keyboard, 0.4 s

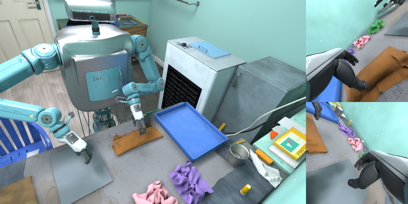R -246 701 438, 7 100 -4, 85 -8 -52, 44, tips 15 17 124, 21 76 125, 4 76 125. L -16 736 649, 11 97 -20, -47 23 85, 71, tips 15 -3 125, 21 -89 126, 4 -89 125. Base. Camera 814, 6 64 77, 100 -9 0

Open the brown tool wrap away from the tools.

R> d24 f5 w37 q10 j1 z4 L> d17 w20 i3 e13 j1 x19 thumb 0 -3 0 index 0 7 0 middle 0 6 0
